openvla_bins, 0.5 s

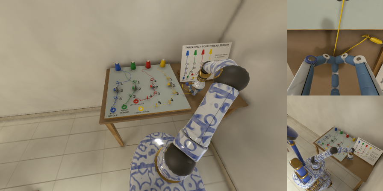R 401 -21 842, 0 62 78, 38 -72 57, 0, tips 0 -5 134, 6 4 135, -7 4 133. Base. Head -6 51. Camera 1427, 0 -62 -78

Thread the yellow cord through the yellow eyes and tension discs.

129 135 122 128 128 128 0 128 128 128 128 128 128 128 128 128 128 128 128 128 128
